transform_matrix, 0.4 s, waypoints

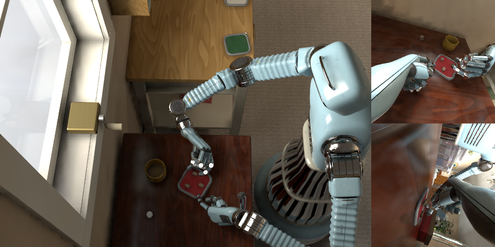R 523 104 803, 40 81 -44, -90 44 -1, 11, tips 17 64 127, 17 113 127, 6 69 82, -9 63 71, -21 60 63. L 435 209 810, -22 -79 -58, -88 -10 47, 0, tips 34 -119 85, 32 -167 127, 6 -63 69, -9 -58 63, -21 -58 57. Camera 495 673 2424, 4 -43 -90, -100 -4 -3
right matrix: -0.179 -0.900 0.398 0.523 -0.399 0.436 0.807 0.104 -0.899 -0.015 -0.437 0.803; gripper: 0.011; thumb: 0.017 0.064 0.127; index: 0.017 0.113 0.127; middle: 0.006 0.069 0.082; ring: -0.009 0.063 0.071; little: -0.021 0.060 0.063
left matrix: 0.423 -0.879 -0.220 0.435 -0.609 -0.096 -0.788 0.209 0.671 0.467 -0.576 0.810; gripper: 0.000; thumb: 0.034 -0.119 0.085; index: 0.032 -0.167 0.127; middle: 0.006 -0.063 0.069; ring: -0.009 -0.058 0.063; little: -0.021 -0.058 0.057

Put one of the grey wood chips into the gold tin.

right matrix: -0.176 -0.904 0.390 0.522 -0.409 0.428 0.806 0.104 -0.895 -0.017 -0.445 0.786; gripper: 0.003; thumb: 0.017 0.069 0.127; index: 0.017 0.108 0.127; middle: 0.007 0.069 0.082; ring: -0.009 0.063 0.072; little: -0.020 0.060 0.062
left matrix: 0.426 -0.877 -0.222 0.435 -0.609 -0.096 -0.787 0.209 0.669 0.471 -0.575 0.808; thumb: 0.035 -0.119 0.085
